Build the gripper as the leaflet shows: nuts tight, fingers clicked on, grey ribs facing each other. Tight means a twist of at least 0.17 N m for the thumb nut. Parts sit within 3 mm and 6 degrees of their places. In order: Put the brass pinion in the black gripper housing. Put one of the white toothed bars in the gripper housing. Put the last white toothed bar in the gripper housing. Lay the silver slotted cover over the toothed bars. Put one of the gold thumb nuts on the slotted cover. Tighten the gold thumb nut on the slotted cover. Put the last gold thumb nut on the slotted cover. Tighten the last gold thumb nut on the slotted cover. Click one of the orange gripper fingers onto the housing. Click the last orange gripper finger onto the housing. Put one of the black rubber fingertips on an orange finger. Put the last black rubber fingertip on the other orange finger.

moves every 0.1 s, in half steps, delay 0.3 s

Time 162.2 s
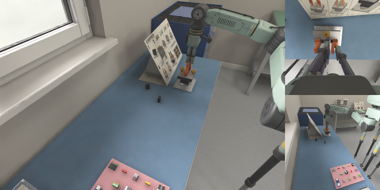C541 R567616462500600500545500590020e639570410

R433492458500480500500
R405510446500472500500e447498519
R388528446500464500518e429506525
R379548453500460500500e417518529
R381558465500460500500e411526527
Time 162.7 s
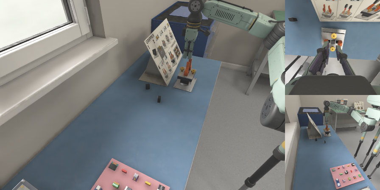C541 R556609456500600500534500594020e631567413

R384568472500460500500
R389576481500460500500
R389586487499460502500
R398588495499464502500e413546506
R421578503501472503500e426536502
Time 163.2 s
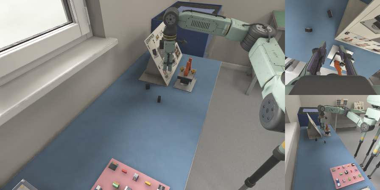C541 R526623445501600500499500600038e608574419

R448560507502482501500
R474534505
R492512503501498503500
hold
hold
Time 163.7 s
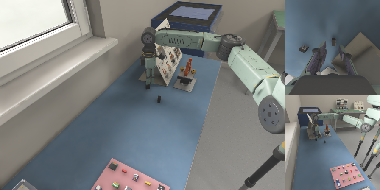C541 R505642445501600499475501597038e591583420

R503512503
R505524504
R504530502
R502528501502502501489
R500526500
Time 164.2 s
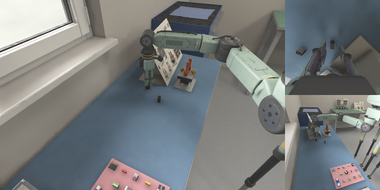C541 R505644445500600500474500597038e592585420

R500526500500500500500
R500520500
R499512502
hold
R500500500
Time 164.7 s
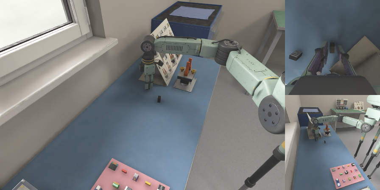C541 R505651446500600500475500597027e592589420

hold
R500500500500500500473
R500500500
hold
hold
hold
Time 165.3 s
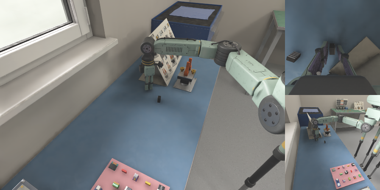C541 R505652446500600500475500597023e592589420

hold
hold
hold
hold
hold
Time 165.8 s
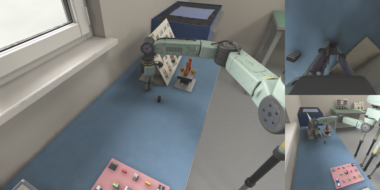C541 R505652446500600500475500597015e592589420

R505476498500504500500e506482500
R515452495500508500500e517466500
R543430489500516500500
R571424485500524500500
R591416487500532500500
R607412492498540499500e597452490
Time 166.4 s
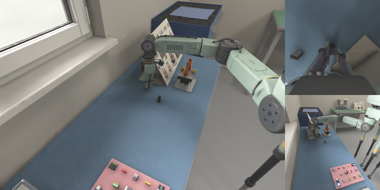C541 R508645445499600500479499598014e597584420

R612414500496544498500e598448482
R613416509498544499500
R612420517498542499500
R614420527498542499500
R603434533497536497500e564468470
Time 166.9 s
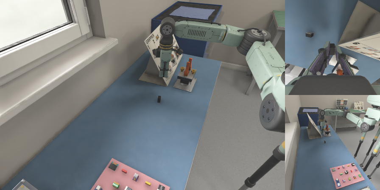C541 R532624443499600501510499599014e621572417

R588450538499528497500e550472473
R564474533499520497500e536484480
R542496524500512500500
R519506512500506500500
hold
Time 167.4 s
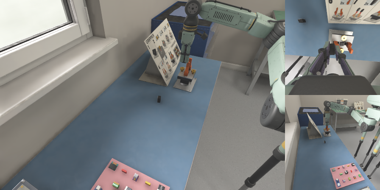C541 R558607450500600500540500592014e637565410

hold
hold
R500508500
R500518500501500498500
R500520500
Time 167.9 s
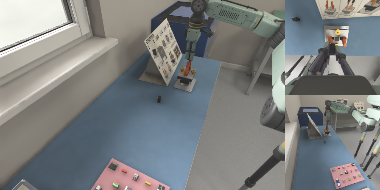C541 R562608452500600500544500590014e639566409

R500516500
R500516500
R500520500
R500520500
R500522500
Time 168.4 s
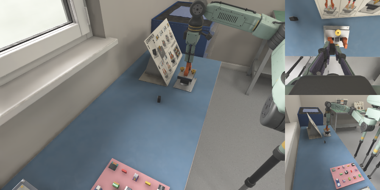C541 R562612452501600500544499590014e639568410

R500520500
R500520500
hold
hold
R500500500
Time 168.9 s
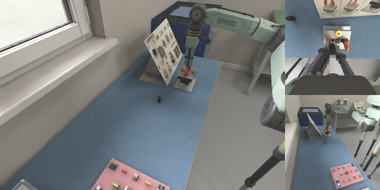C541 R562617452501600500544499590015e640571410

hold
R500500500500500500512
R500500500
hold
hold
R500496500e498492499
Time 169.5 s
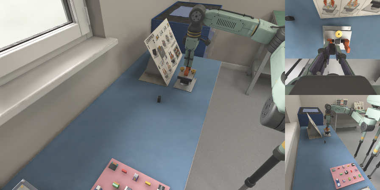C541 R562618452500600501544499590021e640571410

R500472500500502500500e497480497
R500448500500504500500e493470495
R493444495500510500500e488470497
R486456488500516500500e487476499
R472478478500522500500e484482502
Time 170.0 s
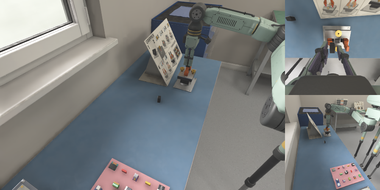C541 R562613452500600501545499589027e639568410

R462500467500528500500e481488505
R442526451500542500500e475494509
R430548439500558500500e467498512
R421562434499570502500e462502515
R419570433499576502511e452504517
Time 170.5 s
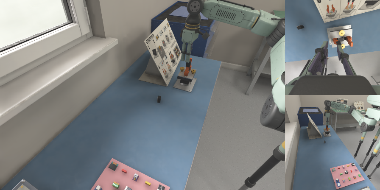C541 R553609446501600501565499576027e635564410

R419574433499578502500e448506518
R420578431499578502500e439508518
R422582432500576500500
R428578438502568501500
R440568450501552503500
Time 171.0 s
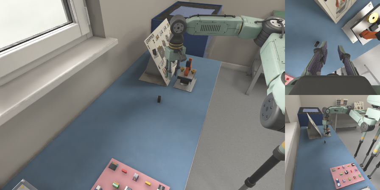C541 R533627428501600500598499521038e622565415

R460550466501536503500
R481528484499518502500
hold
hold
R500498500
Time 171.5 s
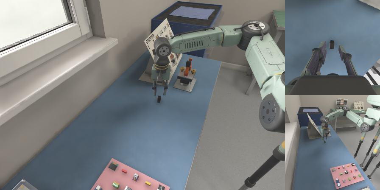C541 R520642417501600501598499481038e609569418

R500502500
R500512500499506502500e503496499
R501522498499512502500e502502501
R501526498
R500526500500504500489
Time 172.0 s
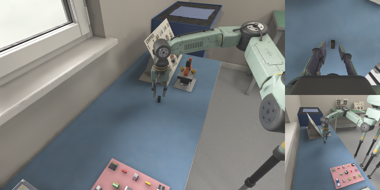C541 R520643417500600500598500480038e609569418

R499526502
R500526500
R500520500
R500512500
hold
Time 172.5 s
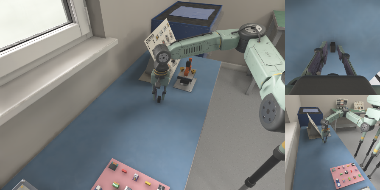C541 R520650417500600500597500475027e609572419

hold
R500500500500500500473
hold
hold
hold
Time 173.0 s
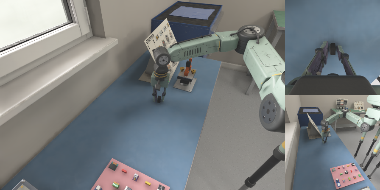C541 R520651417500600500597500475026e609573419

hold
hold
hold
hold
hold
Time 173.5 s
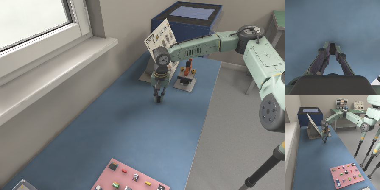C541 R520651417500600500597500475015e609573419

hold
R503476503500494500500
R510450508500486500500
R525424523500474500500e532466489
R540414540500460500500e545462486
R554406554500446500500e554466483
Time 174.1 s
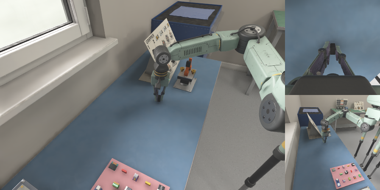C541 R521647418500600500598500480014e610571418

R563406562500438500500e557474482
R570412567501436498500
R573418571501432498500
R578422575501430498500
R579432577499430497500e538494485
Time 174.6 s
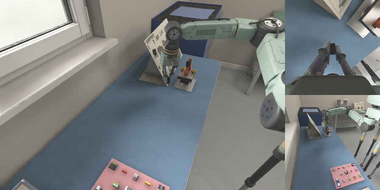C541 R534624431499600500597501525014e624564414

R583440583501432498500e534494486
R583452583501438498500e529498488
R576470574501448498500e523506492
R565488563501458498500e520506493
R548508547503470499500
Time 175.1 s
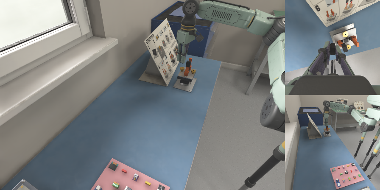C541 R555606451499600500565501576014e634563410

R532520532503480499500
R515518517
R502508505500496500500
hold
hold
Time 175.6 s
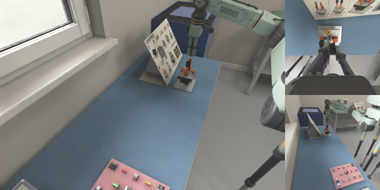C541 R566607462499600500545500589014e638566410

R500510500
R503520499
R503522499
R500516500
R500516500
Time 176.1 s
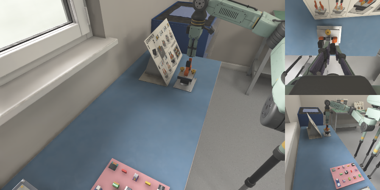C541 R566609462500600500544500590014e638567410

R500520500
R502522501501500498500
R502520501
R500520500
R500520500
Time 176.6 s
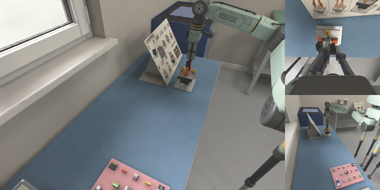C541 R567614462500600500544500590014e639570410

R499514502
hold
hold
hold
R500500500500500500512
